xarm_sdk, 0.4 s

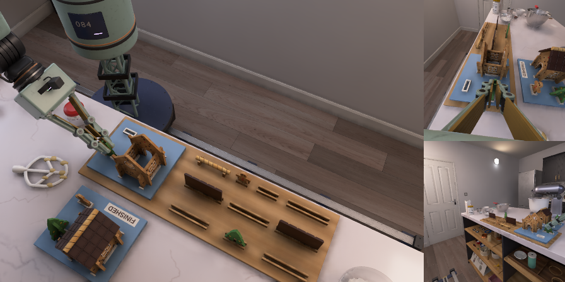R 708 144 73, 36 60 -71, 86 -51 1, 7. Base. Camera 1246 427 892, -55 2 -84, 4 100 0
arm.set_servo_cartesian([708.3, 143.6, 73.4, 179.4, -44.4, 59.6])
arm.set_gripper_position(33)
base.move(0.0, 0.0, 0.0)

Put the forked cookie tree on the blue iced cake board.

arm.set_gripper_position(118)
